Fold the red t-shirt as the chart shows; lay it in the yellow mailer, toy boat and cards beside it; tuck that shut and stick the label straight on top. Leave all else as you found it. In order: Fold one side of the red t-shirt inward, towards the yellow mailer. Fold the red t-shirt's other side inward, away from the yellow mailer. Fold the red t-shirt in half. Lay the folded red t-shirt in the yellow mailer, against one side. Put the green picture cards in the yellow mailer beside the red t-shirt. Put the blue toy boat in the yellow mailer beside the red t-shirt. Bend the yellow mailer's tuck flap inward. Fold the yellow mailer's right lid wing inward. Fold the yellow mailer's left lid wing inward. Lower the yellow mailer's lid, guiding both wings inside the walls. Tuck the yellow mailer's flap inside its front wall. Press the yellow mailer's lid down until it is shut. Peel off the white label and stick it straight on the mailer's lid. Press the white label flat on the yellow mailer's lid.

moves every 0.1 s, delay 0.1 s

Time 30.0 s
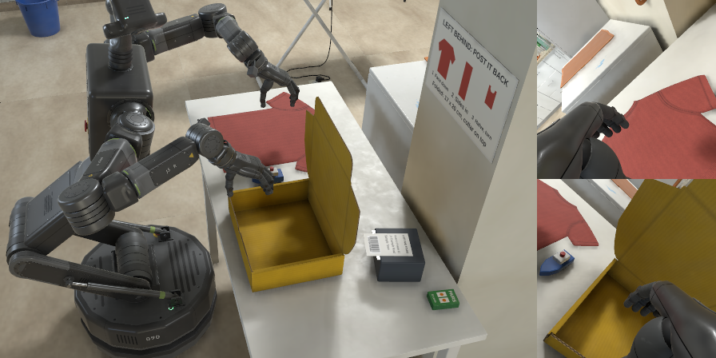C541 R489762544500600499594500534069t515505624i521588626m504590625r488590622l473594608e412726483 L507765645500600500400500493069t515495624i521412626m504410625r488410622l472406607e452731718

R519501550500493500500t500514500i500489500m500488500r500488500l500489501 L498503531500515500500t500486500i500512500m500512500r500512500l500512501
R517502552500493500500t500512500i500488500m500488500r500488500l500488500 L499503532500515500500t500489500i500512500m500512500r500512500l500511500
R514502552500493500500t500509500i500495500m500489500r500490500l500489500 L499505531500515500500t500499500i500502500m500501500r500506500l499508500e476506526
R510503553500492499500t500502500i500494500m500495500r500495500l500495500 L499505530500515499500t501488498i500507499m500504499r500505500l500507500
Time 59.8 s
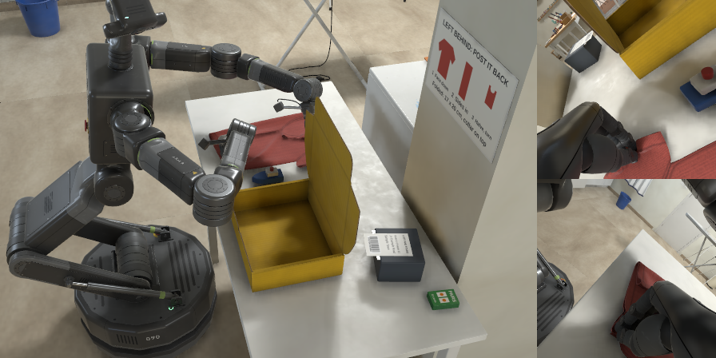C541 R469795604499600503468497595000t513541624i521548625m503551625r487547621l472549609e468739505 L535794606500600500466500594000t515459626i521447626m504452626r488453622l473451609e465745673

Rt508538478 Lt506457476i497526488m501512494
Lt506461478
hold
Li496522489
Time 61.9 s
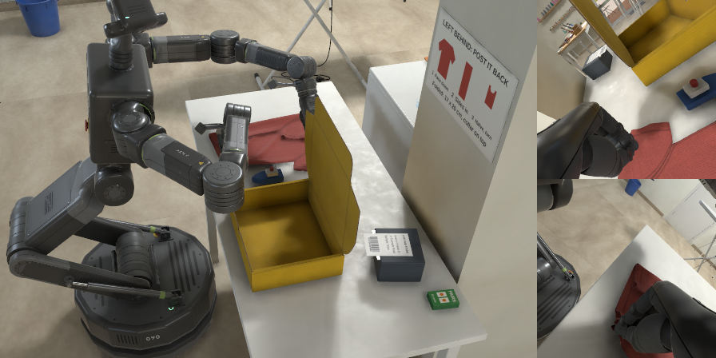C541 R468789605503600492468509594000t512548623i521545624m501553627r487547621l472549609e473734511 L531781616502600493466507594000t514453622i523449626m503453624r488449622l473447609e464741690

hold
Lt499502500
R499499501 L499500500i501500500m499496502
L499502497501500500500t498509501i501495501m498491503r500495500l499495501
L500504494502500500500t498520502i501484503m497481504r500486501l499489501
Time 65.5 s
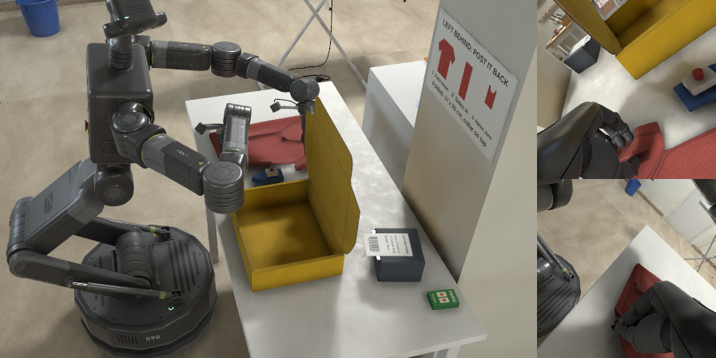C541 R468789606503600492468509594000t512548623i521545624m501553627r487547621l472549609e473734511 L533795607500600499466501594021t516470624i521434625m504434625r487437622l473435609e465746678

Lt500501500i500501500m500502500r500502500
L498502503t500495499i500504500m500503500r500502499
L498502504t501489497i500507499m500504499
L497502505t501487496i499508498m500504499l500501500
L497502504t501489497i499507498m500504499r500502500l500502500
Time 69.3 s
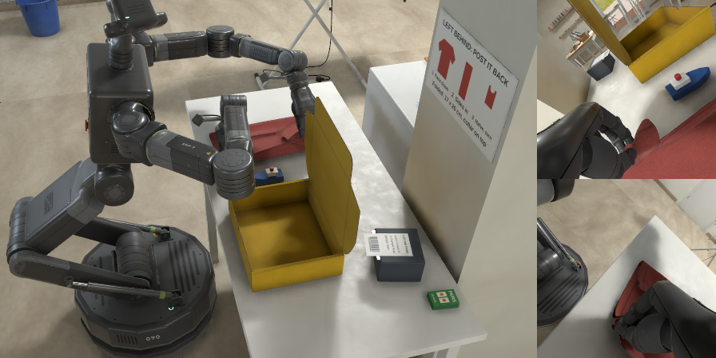C541 R467789608507597479469522592000t512548623i521545624m501553627r487547621l472549609e480731520 L525781627506599485467516593000t516457622i520442625m504445624r487448621l472446609e457746708

R498501504496500499500 L493505518496500499500
R498501504496500499500 L493506517496500499500
R498501504496500498500 L493507517495500498500i500509497
R498501504496500498500 L493508516495500498500
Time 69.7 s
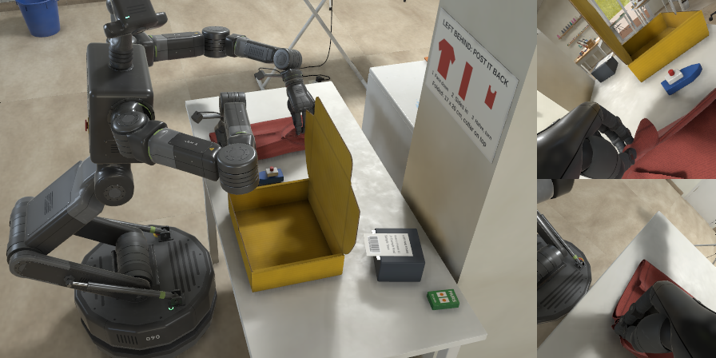C541 R467789609508596474469527591000t512548623i521545624m501552627r487547621l472549609e482730524 L523783634507598479467522592000t516457622i520442625m504445624r487448621l472446609e453751715

R498502504496500498500 L494510515495500498500
R497503504495500498500 L495511514495500498500r500501500
R497503504495500498500 L494514513495500499500
R497503505495500499500e507494516 L494513511495500499500
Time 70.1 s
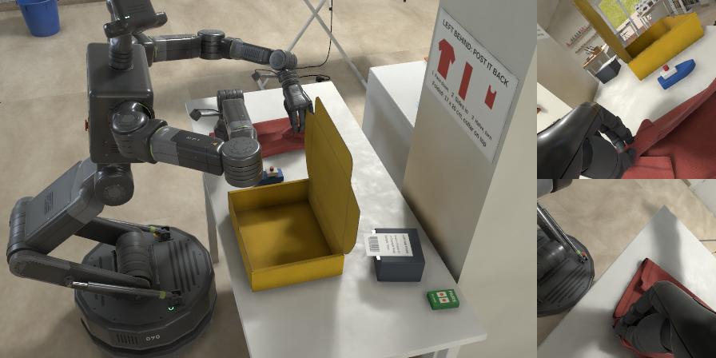C541 R467791610511594468470534589000t512548623i521545624m501552627r487547621l472549609e485729530 L521788639510596472468529590000t516457622i521442625m504445624r487448621l472446609e448757720

R498502503497500499500 L496508508
hold
hold
hold
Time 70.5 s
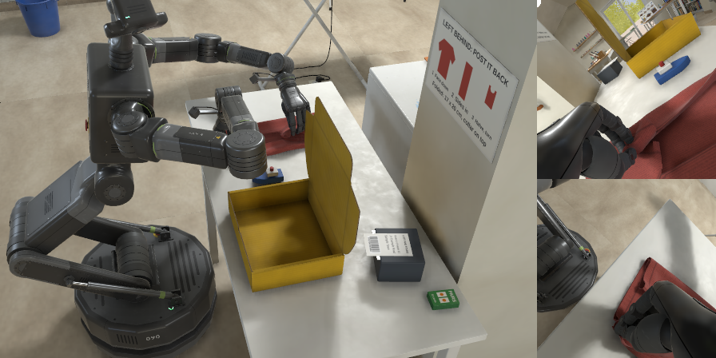C541 R466791611512593465471537588000t512548623i521545624m501552627r487547621l472549609e486727532 L520791642511594469468533589000t516457622i521442625m504445624r487448621l472446609e446760721

hold
hold
R498499504
R497500506
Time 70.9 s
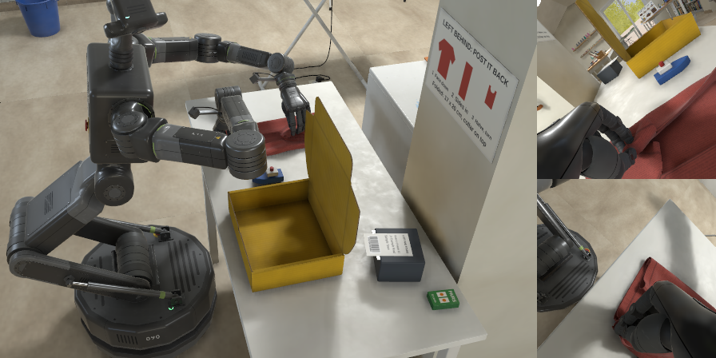C541 R466791611512593465471537588000t512548623i521545624m501552627r487547621l472549609e486727532 L520791642511594469468533589000t516457622i521442625m504445624r487448621l472446609e446760721

R497500506
R498499503499500501500
hold
hold
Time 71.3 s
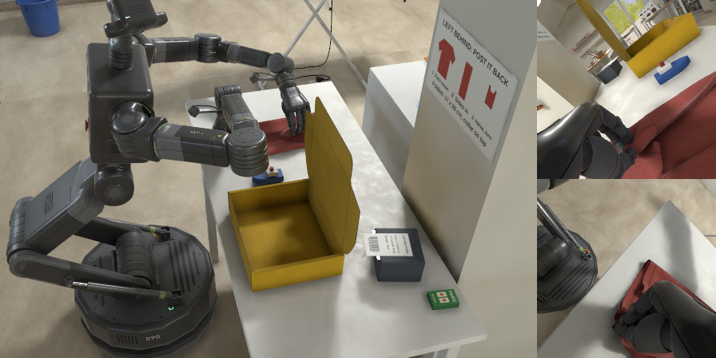C541 R466791613511593464470538588000t512548623i521545624m501552627r487547621l472549609e487727535 L520791642511594469468533589000t516457622i521442625m504445624r487448621l472446609e446760721

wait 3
R500500499
hold
L499499500500500499500
R499499500
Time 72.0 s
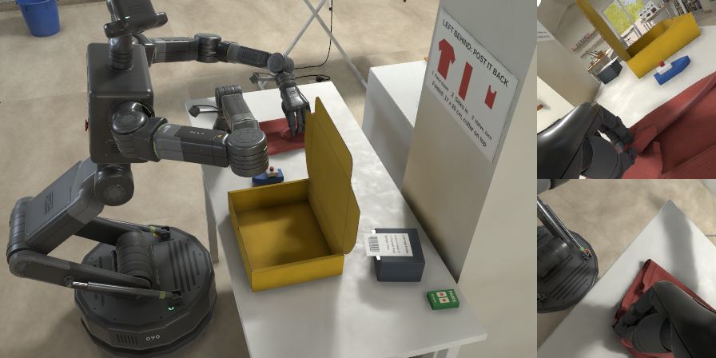C541 R466792612511593464470538588000t512548623i521545624m501552627r487547621l472549609e487727534 L520791642511594469468533589000t516457622i521442625m504445624r487448621l472446609e446760721

hold
hold
R499498498504499501500t507529484i498486493m504489494r500502501l500502500 L500498497503500502500t500493498i500507498m500501500r500498501l500498501e506491496
R500497497508499502500t505508495i500502500m503500497r499512501l498509501 L501498495506501503500t499505501i500498500m500494501r500490501l499491501e510486493
R500496495511500502500t503480502i501520502m501515500r499522501l499521501 L501497493509501503500t499518502i500488500m500486501r500483501l499483501
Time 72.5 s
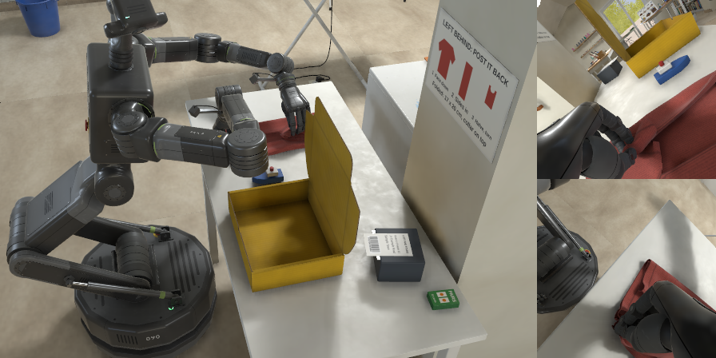C541 R466791612511593465470536588000t512548623i521545624m501553627r487547622l472549609e487728533 L520791642511595470468532589000t516457622i521442625m504445624r487448621l472446609e446759721

R500497495511500503500t502472502i500523502m501517500r500523500l500522500 L501497494509500503500t499522502i500485500m500483500r500480500l499483500
R501497496511500503500t503469503i500520501m502515499r501515499 L501496495509500503500t499518501i500487500m500488500r500487499l501488499
R501497497510500503500t501482501i499513500m502510499r501507499l501507499 L501497496509500503500l501493499
R501497497510500503500t500494500m501504499l501504499 L501497496510500503500t500503500
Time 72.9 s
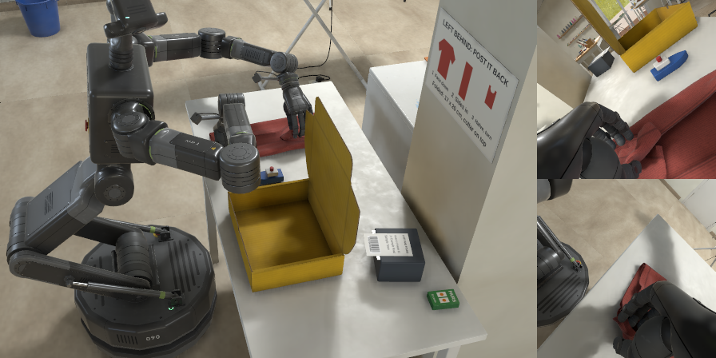C541 R466791611507598481468520593032t515522625i522568626m504570626r487572622l472573610e480732521 L521790640506598483467518593035t515478624i521428625m504428625r487428622l472427609e451751716

R500497497510500504500t500500499 L501497497510500503500r500499500
R500498496510500504500t500502500r500501500 L500497497510500503500
R500497496510500503500t500501500 L500497496509500504500
R501497497510500503500 L501497496509500503500
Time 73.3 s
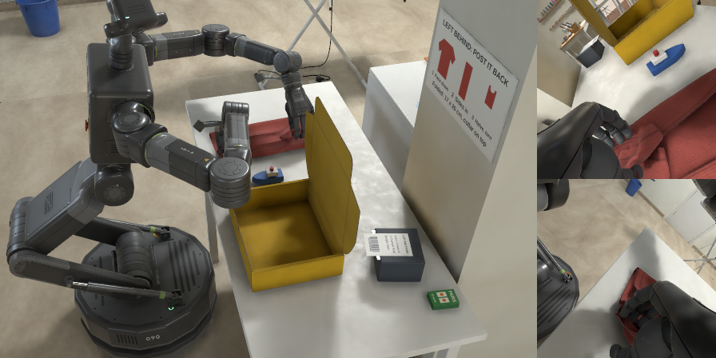C541 R467790610502600495468505594038t515520624i521573626m504573625r487573622l472575609e475736512 L522790639501600496467504594037t515480624i521427625m504427625r487426621l472424609e455746711

R501498497510500503500 L500498497509500503500
R501499497510500504500 L500497498510500503500
R500499497510500504500 L500497498510500504500
R500498498510500504500 L500498496510500503500
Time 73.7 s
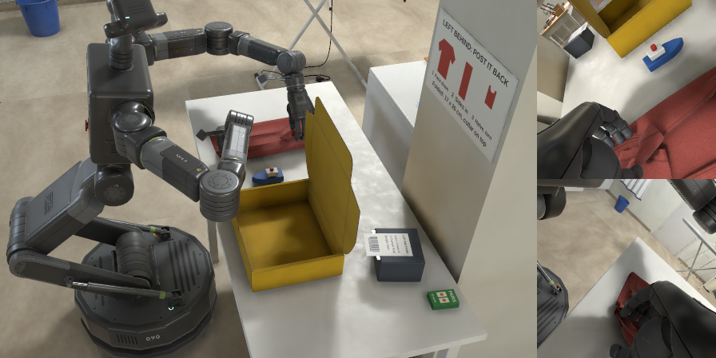C541 R467789609497600509468491594038t515520624i521573626m504573625r487574622l472576609e468740506 L522789638496599509467490594037t515480624i521427625m504427625r487426621l472424609e459741705

R500498498510500503500 L500499497509500503500
R500499497510500503500 L500498497509500503500
R500499497510500503500 L499498498509500503500
R501499497510500504500 L499498497510500503500
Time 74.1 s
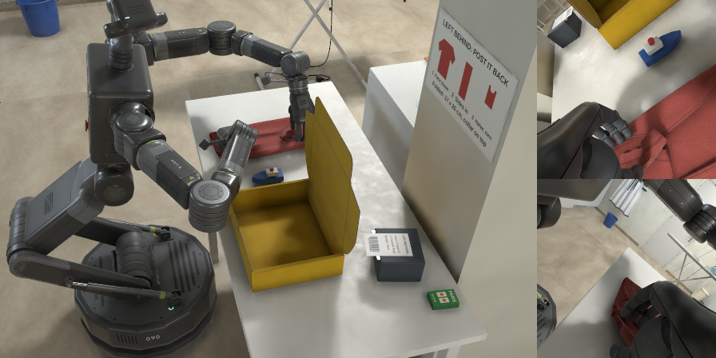C541 R467789608493597523468476592038t515520624i521573626m504573625r487574622l472576609e463743501 L522789637492597522468476592037t515480624i521427625m504427625r487426621l472424609e462738698

R501499498509500503500 L500498498509500503500e506489479
R500499499506501502500 L500498498506500502500
hold
hold
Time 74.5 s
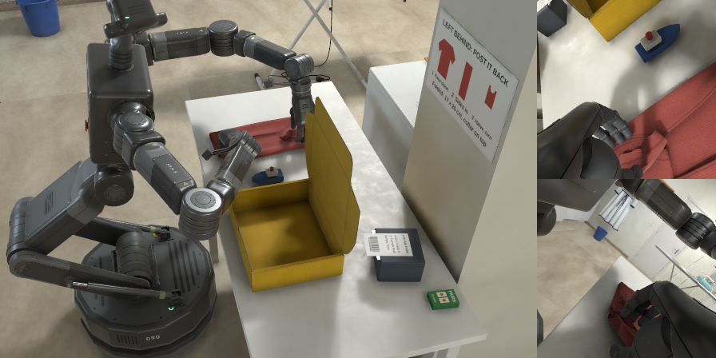C541 R468789608490594533470465589038t515520624i521573626m504573625r487574622l472576609e459744498 L522788636488594532469466589037t515480624i521427625m504427625r487426621l472424609e463735692

hold
hold
hold
hold
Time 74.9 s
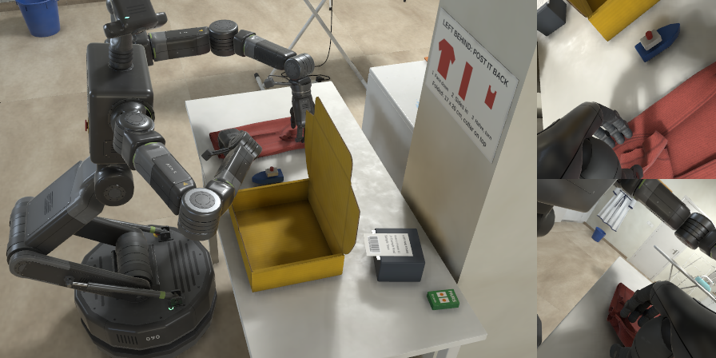C541 R468789608490594533470466589038t515520624i521573626m504573625r487574622l472576609e459744499 L522788636488594532468466589037t515480624i521427625m504427625r487426621l472424609e463735692

R498499501
hold
hold
R499499500500499500500
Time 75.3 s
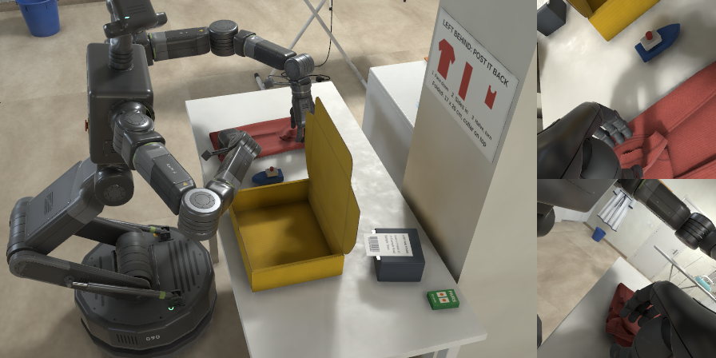C541 R467789608490594533470466589038t515520624i521573626m504573625r487574622l472576609e459744499 L522788636488594532469466589037t515480624i521427625m504427625r487426621l472424609e463735692

hold
R499499501
R498499504 L498499504
R497500508 L496499509
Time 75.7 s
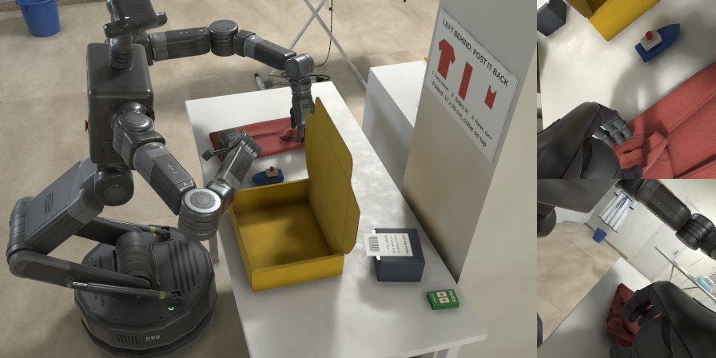C541 R467789608489594533469465589038t515520624i521573626m504573625r487574622l472576609e460744499 L522788636488594532469466589037t515480624i521427625m504427625r487426621l472424609e463735693

R496500511 L495499513
R495500513e511498508 L494499514
R495500512499501500500 L494499515
R495500512 L494499514
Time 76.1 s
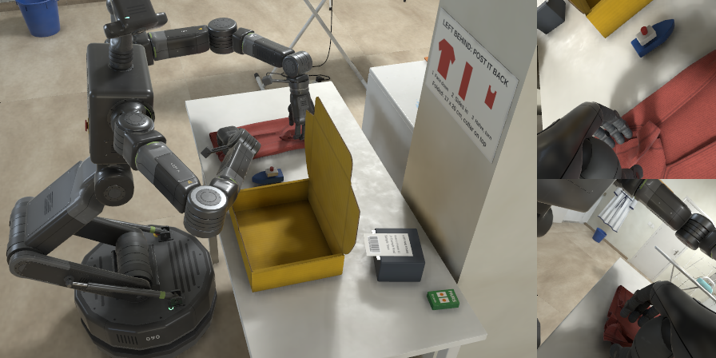C541 R466789612489594532470466589038t515520624i521573626m504573625r487574622l472576609e464744502 L520788642489594532469466589037t515480624i521427625m504427625r487426621l472424609e462735698

R496499512 L495498514
R496500512 L494499514
R496500511 L494499515
R495500510 L494499515
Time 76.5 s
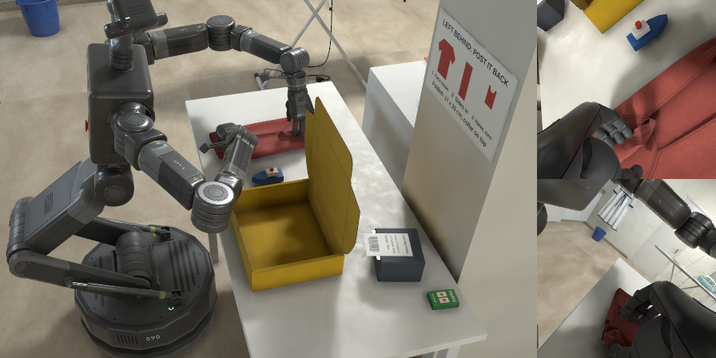C541 R465790617489594532470466589038t515520624i521573626m504573625r487574622l472576609e468744505 L519788647489594532468466589037t515480624i521427625m504427625r487426621l472424609e460736704

R496499510 L494499514e495497511
R496499509 L494499514
R496499509 L494498514
R496499509 L494498514
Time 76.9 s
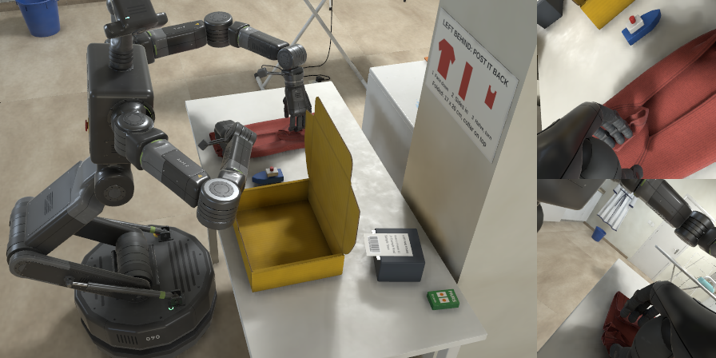C541 R464790620489594532470466589038t515520624i521573626m504573625r487574622l472576609e470744508 L517788653489594532468466589037t515480624i521427625m504427625r487426621l472424609e458735708

R496499510 L494498514
R496500509 L494499514
R495500509 L494500514
R495500510 L494500514
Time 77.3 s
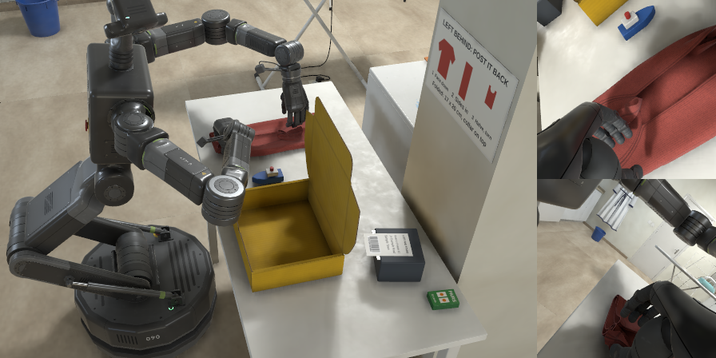C541 R462790624489594532470466589038t515520624i521573626m504573625r487574622l472576609e473745511 L515788658489594532468466589037t515480624i521427625m504427625r487426621l472424609e455735713

R495500510 L494499514
R496500510 L494498514
R496498509499501500500 L493497514499499500500
R497496508498503500500 L492495513498498499500
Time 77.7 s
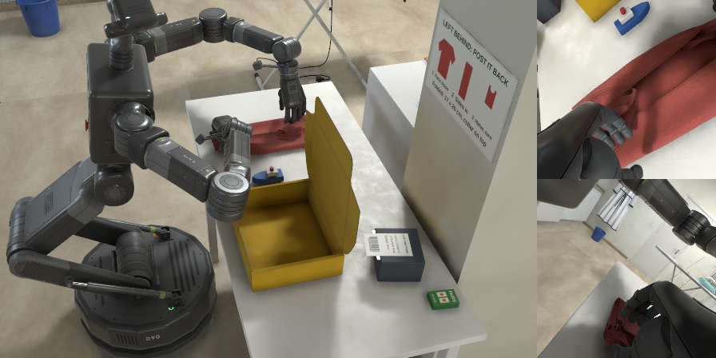C541 R461790627489594532470466589038t515520624i521573626m504573625r487574622l472576609e476744515 L513788663489594532468466589037t515480624i521427625m504427625r487426621l472424609e452736718

R498491506496507499500 L490491512496495498500
R499486505493510499500e508477509 L488487512494492497500e483495522
R500481505492513499500e508473511 L486482512493489496500
R502478504491514499500 L485480512492489496500
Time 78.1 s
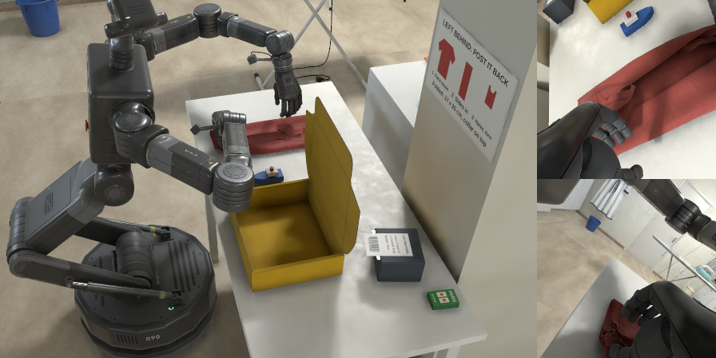C541 R461786629494597525481474595038t515520624i521573626m504573625r487574622l472576609e479737518 L509784668489597524458474587037t515480624i521427625m504427625r487426621l472424609e446734726

R503477504491514498500 L484478512492489496500
R503476503491514498500 L485478511492489496500
R502481503493512499500 L487482509494491497500
hold
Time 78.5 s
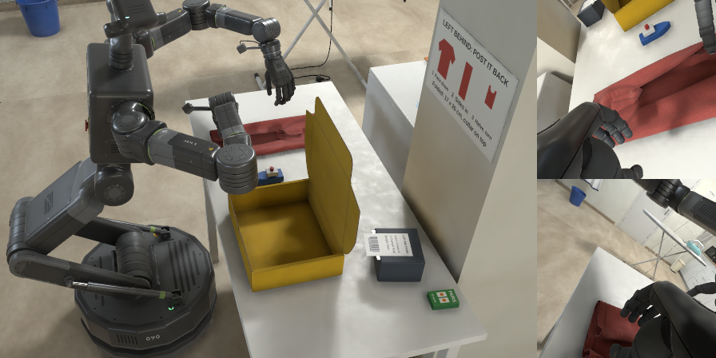C541 R463777630500599515499485599038t515520624i521573626m504573625r487574622l472576609e481728523 L503776671492599512445485582037t515480624i521427625m504427625r487426621l472424609e436733735

R499497500
R500499499 L500500499500500500500
hold
hold
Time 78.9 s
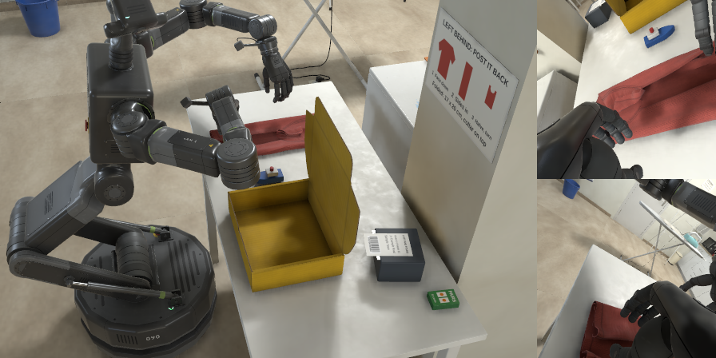C541 R463777630500599514501486599038t515520624i521573626m504573625r487574622l472576609e482727523 L503776672492599512444486582037t515480624i521427625m504427625r487426621l472424609e436733736

hold
hold
L505500483503505502500
L511501467506510503500
L514502456508513504500
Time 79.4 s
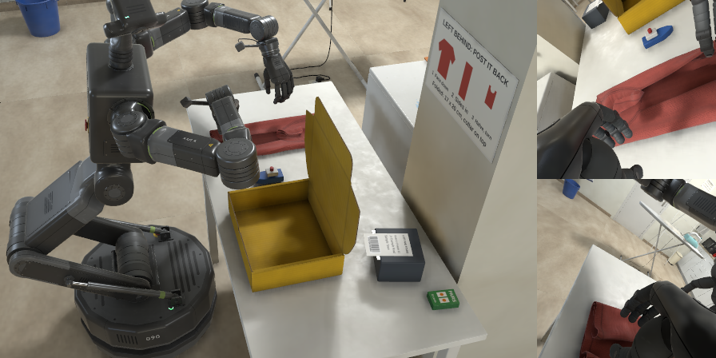C541 R463777631500599514501486599038t515520624i521573626m504573625r487574622l472576609e482727523 L505776666491598515450482585037t515480624i521427625m504427625r487426621l472424609e442732731

L514502457508512504500e536492457
L513503460508512504500e533492455
L511503463508512503500e528493455
L509506466507509503500
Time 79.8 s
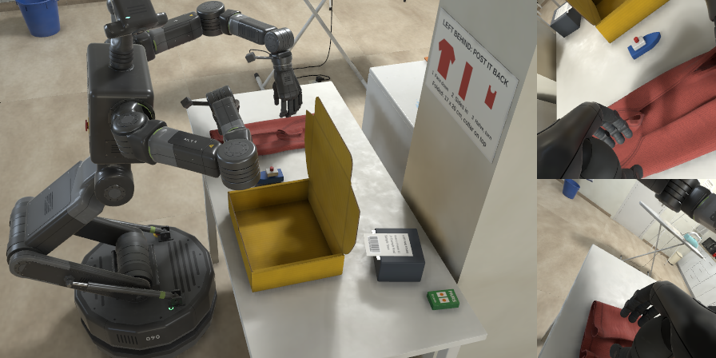C541 R463777630500599514501486599038t515520624i521573626m504573625r487574622l472576609e482727523 L510778651489595528466470589037t515480624i521427625m504427625r487426621l472424609e455730713

L508508467507505502500
L507512468508503502500
L507513470508503502500
L504514480505503501500
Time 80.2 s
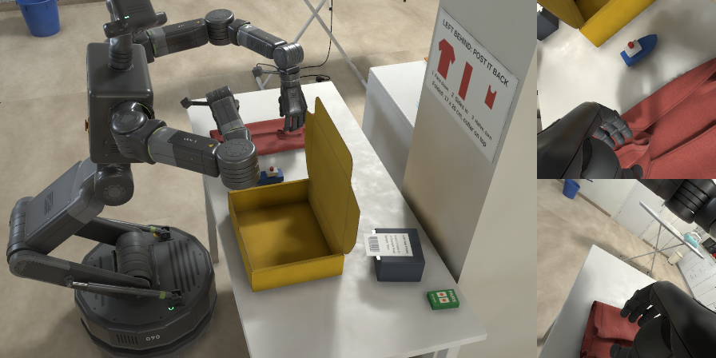C541 R463777630500599514501486599038t515520624i521573626m504573625r487574622l472576609e482727523 L514782638488591539473459587037t515480624i521427625m504427625r487426621l472424609e462730696

L501515491
L499515501
L498514505
L497510509
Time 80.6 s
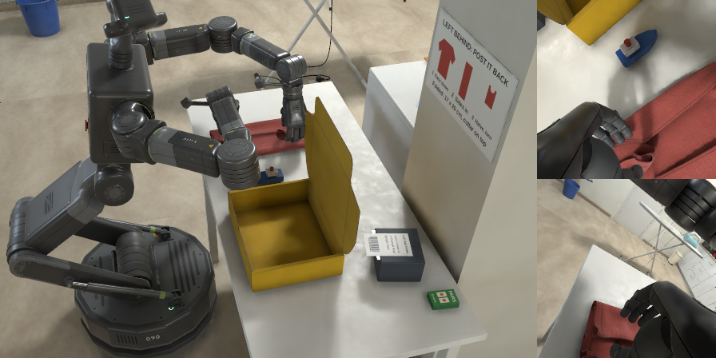C541 R463777630500599514501486599038t515520624i521573626m504573625r487574622l472576609e482727524 L514787636488591541474458587037t515480624i521427625m504427625r487426621l472424609e463732694

L496505512e497500511
L495500514
L494498515
L495498515
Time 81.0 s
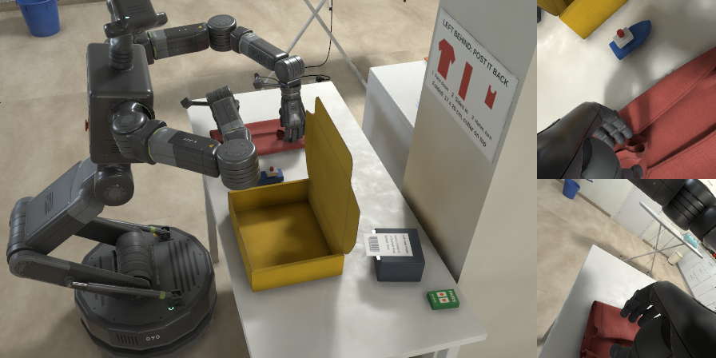C541 R463777630500599514501486599038t515520624i521573626m504573625r487574622l472576609e482727523 L513790641488591540474458587037t515480624i521427625m504427625r487426621l472424609e461733699

L495498515
L495498515
L495498515
L495499515
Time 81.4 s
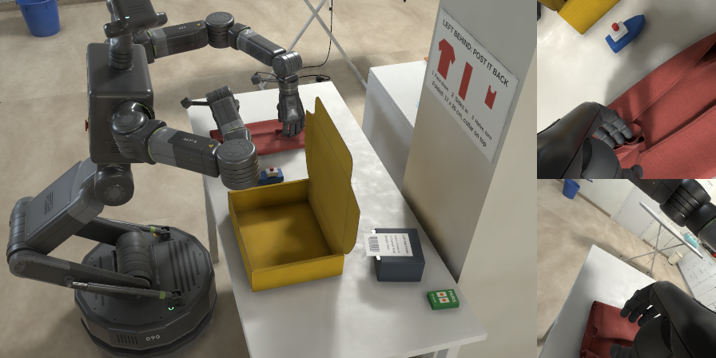C541 R463777630500599514501486599038t515520624i521573626m504573625r487574622l472576609e482727523 L511789647488591540474458587037t515480624i521427625m504427625r487426621l472424609e459733704

L496500516
L496500516
L496500515
L496500515
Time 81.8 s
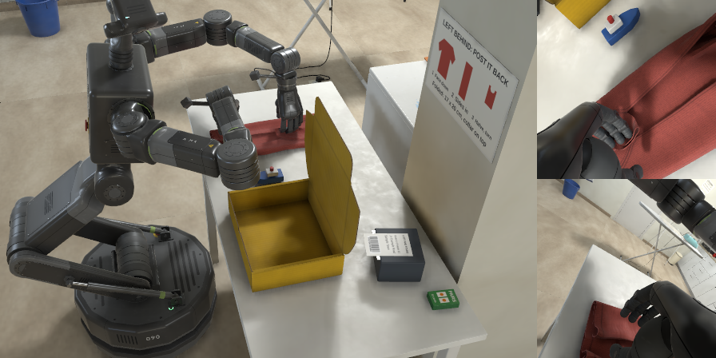C541 R463777630500599514501486599038t515520624i521573626m504573625r487574622l472576609e482727523 L510790652488591540474458587037t515480624i521427625m504427625r487426621l472424609e458734708

L496499515
L495499515e494497511
L495498514
L494497514
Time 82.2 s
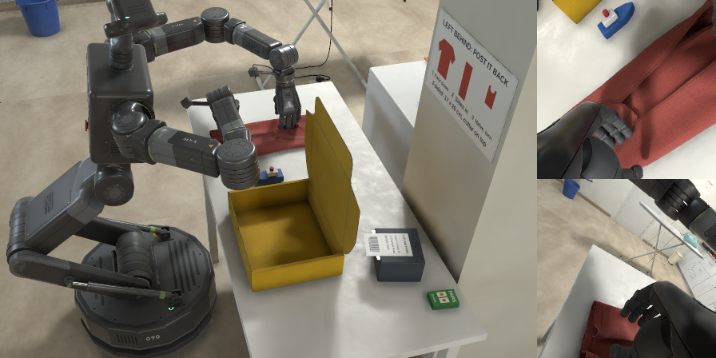C541 R463777630500599514501486599038t515520624i521573626m504573625r487574622l472576609e482727523 L509790659488591540474458587037t515480624i521427625m504427625r487426621l472424609e455733714

L493495513499498500500
L492492513497494498500
L490489513494489497500
L488487512492486496500
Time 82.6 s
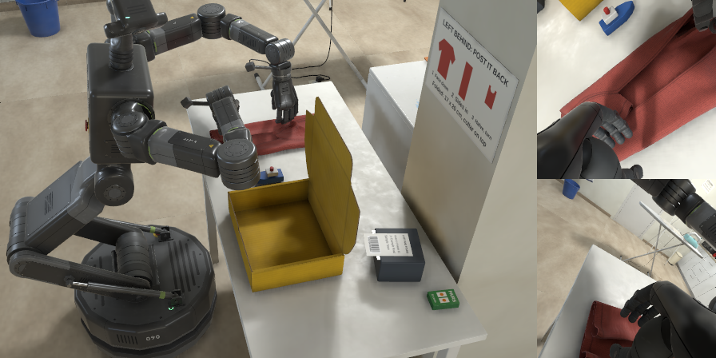C541 R463777630500599514501486599038t515520624i521573626m504573625r487574622l472576609e482727523 L506788663488592537469461586037t515480624i521427625m504427625r487426621l472424609e452733718

L486484510491486496500
L486482509491486495500
L485481508492486495500
L485482508492485496500
